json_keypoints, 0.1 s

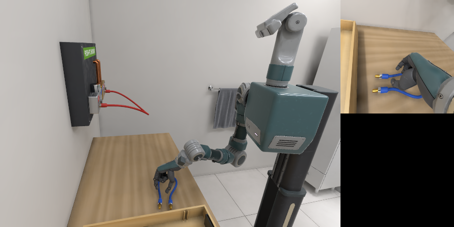R 436 17 54, 11 29 -95, 93 -37 0, 18, tips 15 24 124, 15 70 125, 7 43 74, -10 40 66, -21 39 60. Base. Camera 418 647 635, 1 -94 -34, -100 -3 6
{"arm": {"points": [422.8, -17.3, 168.3, 418.8, 24.4, 54.3, 454.1, 10.2, 54.2], "thumb": [14.9, 23.7, 124.2], "index": [14.7, 70.2, 125.4], "middle": [6.7, 43.4, 74.2], "ring": [-10.1, 39.9, 66.2], "little": [-21.5, 39.3, 59.6]}, "base": [0.0, 0.0, 0.000]}

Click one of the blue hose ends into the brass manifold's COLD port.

{"arm": {"points": [423.9, -17.3, 163.0, 420.0, 24.4, 49.0, 455.2, 10.3, 48.9], "thumb": [14.6, 23.1, 124.0], "index": [14.4, 70.5, 125.1], "middle": [6.6, 43.5, 74.4], "ring": [-10.2, 40.2, 65.6], "little": [-20.9, 39.5, 59.0]}, "base": [0.2, -0.2, 0.000]}
